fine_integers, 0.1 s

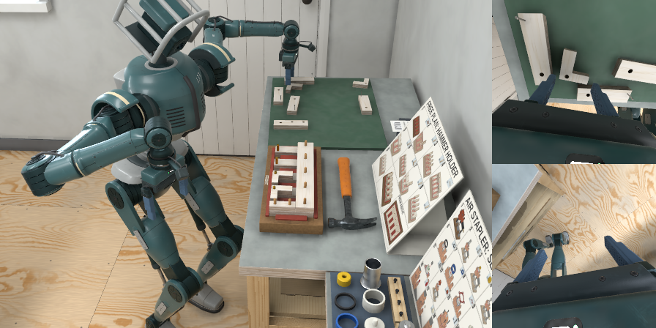R 344 -338 1042, 0 0 -100, 0 -100 0, 110. L 89 658 927, -1 0 -100, 37 -93 0, 68. Base. Camera 1162 -1087 1899, -50 66 -56, 81 59 -3
34364,-33830,104234,-31412,4,5,11000,8866,65838,92701,-30849,-5882,127,6786,0,0,0

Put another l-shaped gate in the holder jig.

34367,-33836,104211,-31414,3,6,11000,8832,65704,90201,-30869,-5977,98,6786,0,1,0
